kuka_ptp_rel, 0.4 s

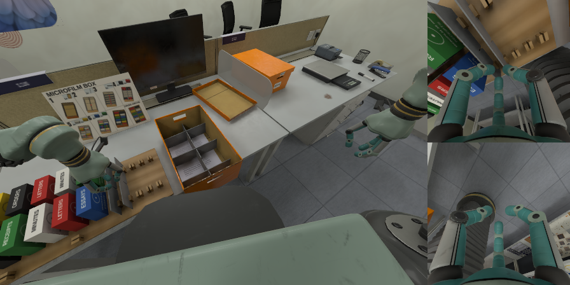R joints 56 100 -53 111 -119 112 -54, 291 -544 230, -2 1 -100, -86 -50 1, 28, tips 0 -22 147, 19 11 147, -19 11 147. L joints 94 67 -104 131 -125 98 -39, 358 309 145, 0 0 -100, 29 -96 0, 17, tips 0 17 147, 14 -8 146, -15 -8 146. Torso joints 347. Base. Head -10 52. Camera 97 -14 624, 60 -11 -79, -17 -98 0

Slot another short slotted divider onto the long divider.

L: PTP_REL {A1 -0.58, A2 0.13, A3 0.04, A4 -0.01, A5 -0.26, A6 -0.48, A7 0.86}
L: GRIP(17.3)
